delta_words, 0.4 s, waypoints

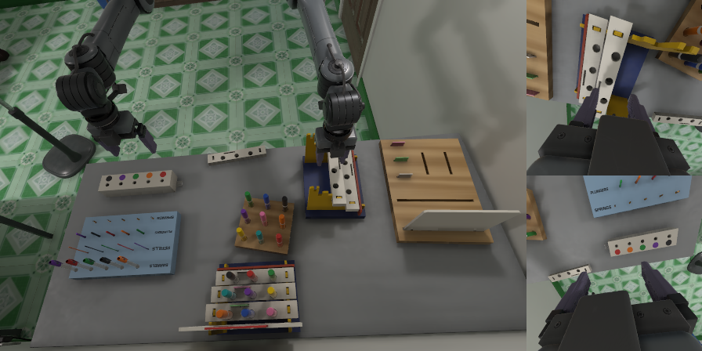R -407 585 411, 0 100 0, -100 0 -3, 94. L 126 680 405, 0 100 0, -100 0 -6, 54. Base. Camera 838, -9 88 47, 100 10 0

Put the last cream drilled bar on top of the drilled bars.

R right 0 L left 88 up 64 away 48 ccw 28 tipright 3 B500500500
